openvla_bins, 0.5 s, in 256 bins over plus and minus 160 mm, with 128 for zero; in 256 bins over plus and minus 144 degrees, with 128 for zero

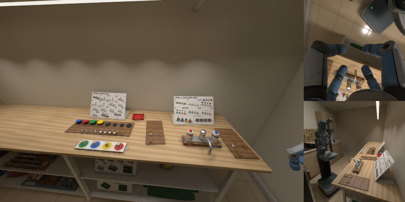R 514 223 330, 0 90 44, -90 -19 39, 57, tips 0 -38 157, 38 0 158, 0 38 158, -38 0 158. Base. Head 25 26. Camera 715, 0 -90 -44

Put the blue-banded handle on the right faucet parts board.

128 128 128 128 128 128 92 128 128 128 128 128 128 128 128 128 128 128 128 158 130 134 128 128
